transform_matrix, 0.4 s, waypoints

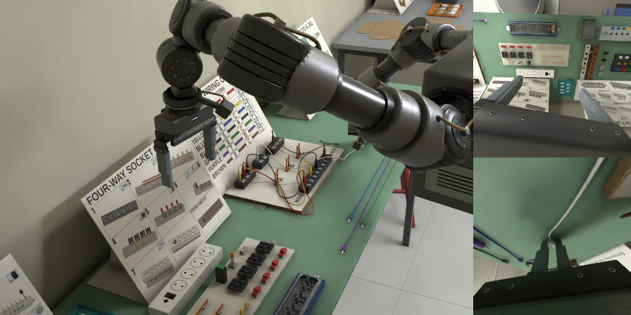R 579 -520 16, 26 -58 -77, 91 41 0, 15. L 450 470 429, 0 0 -100, 0 100 0, 110. Base. Camera -252 1170 998, 56 -67 -49, -78 -62 -5
right matrix: -0.317 0.911 0.265 0.579 0.699 0.413 -0.584 -0.520 -0.641 -0.001 -0.768 0.016; gripper: 0.015
left matrix: -1.000 0.000 0.000 0.450 0.000 1.000 0.000 0.470 0.000 0.000 -1.000 0.429; gripper: 0.110
base: 0.000 0.000 0.000

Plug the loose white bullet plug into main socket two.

right matrix: -0.318 0.910 0.265 0.578 0.699 0.414 -0.583 -0.520 -0.640 0.000 -0.768 0.015; gripper: 0.000
